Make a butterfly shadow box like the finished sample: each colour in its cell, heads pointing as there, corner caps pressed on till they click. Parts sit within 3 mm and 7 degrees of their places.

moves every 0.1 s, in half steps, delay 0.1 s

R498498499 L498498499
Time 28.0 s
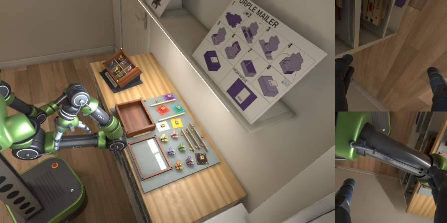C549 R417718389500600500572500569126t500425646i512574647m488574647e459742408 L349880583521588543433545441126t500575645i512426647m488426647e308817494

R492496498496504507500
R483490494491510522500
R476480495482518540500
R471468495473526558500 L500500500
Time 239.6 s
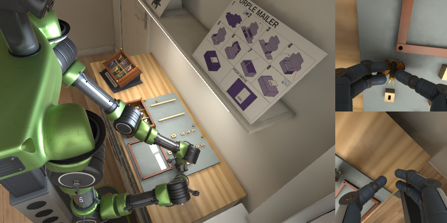C549 R536757345500600501466501406014t500484646i512515647m488515647e448725317 L546790400502600496457505590011t500514629i512486630m488486630e475698404

Lt500502501i500505501m500504501
Li500505500m500504500
Lt500500501i500500499m500499500
Lt500497499i500500499m500500499
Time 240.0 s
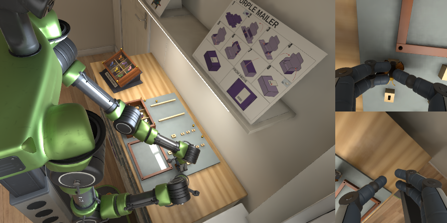C549 R536757345500600501466501406014t500484646i512515647m488515647e448725317 L546790400503600496457505590003t500512629i512492631m488492630e475698404

hold
L495500502t500497499i500501499
L493494501m500502499
L493490501t500498500
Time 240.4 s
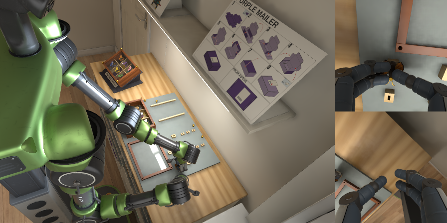C549 R536757345500600501466501406014t500484646i512515647m488515647e448725317 L545791400502600496457505590003t500510628i512491630m488490630e475698404

L495488502
L497488501t500498499i500503499m500502499
hold
L497494501
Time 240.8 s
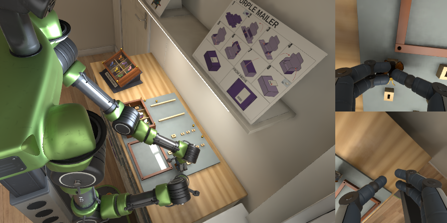C549 R536757345500600501466501406014t500484646i512515647m488515647e448725317 L545789400502600496457505590001t500509628i512491630m488491630e473700404

hold
Lt500497498
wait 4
L495498502
hold
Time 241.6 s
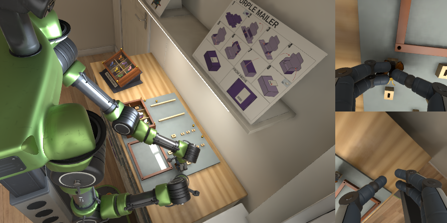C549 R536757345500600501466501406014t500484646i512515647m488515647e448725317 L545789400502600496457505590001t500509628i512491630m488491630e473700404

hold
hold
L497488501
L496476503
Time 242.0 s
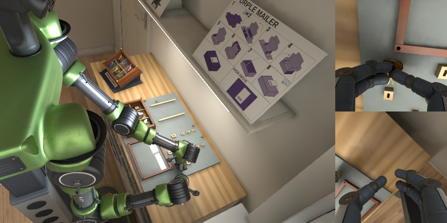C549 R536757345500600501466501406014t500484646i512515647m488515647e448725317 L545789400502600496457505590000t500509628i512493629m488490630e472701404

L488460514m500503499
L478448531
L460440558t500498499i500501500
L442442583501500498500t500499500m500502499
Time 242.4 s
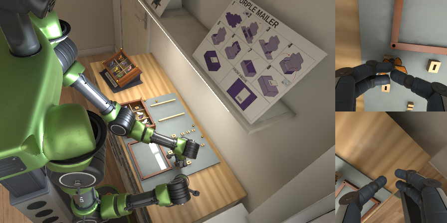C549 R536757345500600501466501406014t500484646i512515647m488515647e448725317 L543782403502600496457505590000t500507627i512493629m488492630e468705406

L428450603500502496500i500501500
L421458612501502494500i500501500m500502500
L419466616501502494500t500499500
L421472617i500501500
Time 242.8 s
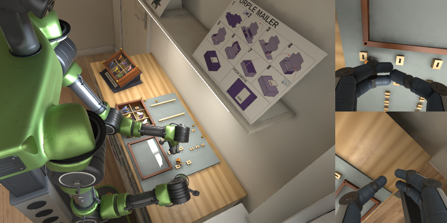C549 R536757345500600501466501406014t500484646i512515647m488515647e448725317 L532774419505600496458506590000t500506627i512494629m488494629e453715413

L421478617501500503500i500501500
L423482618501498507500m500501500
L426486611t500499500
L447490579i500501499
